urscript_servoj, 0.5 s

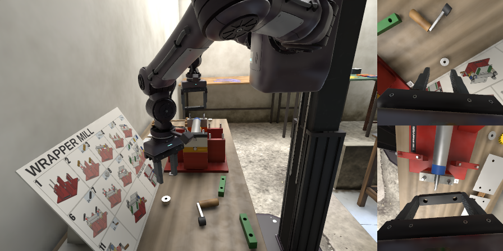R joints 112 48 -116 130 -74 5 65, 363 -174 197, 1 -1 -100, 97 24 1, 91. L joints 100 51 -124 109 -63 -3 106, 426 244 95, 0 0 -100, 64 77 0, 45. Torso joints 746. Base. Camera 306 763 440, 9 -94 -34, -100 -8 -4
servoj([1.9629, 0.8316, -2.0300, 2.2640, -1.2846, 0.0855, 1.1426]) # right
rq_move(43) # right
servoj([1.7415, 0.8893, -2.1640, 1.9067, -1.0997, -0.0466, 1.8564]) # left
rq_move(150) # left
set_torso([0.746])
set_base([0.000, 0.000, 0.0000])

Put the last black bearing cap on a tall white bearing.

servoj([1.9919, 0.7066, -2.0466, 2.2776, -1.2216, 0.1184, 1.5120]) # right
rq_move(71) # right
servoj([1.6270, 0.9004, -2.1357, 1.8124, -1.0519, -0.0871, 1.7564]) # left
set_base([0.000, 0.000, 0.0003])
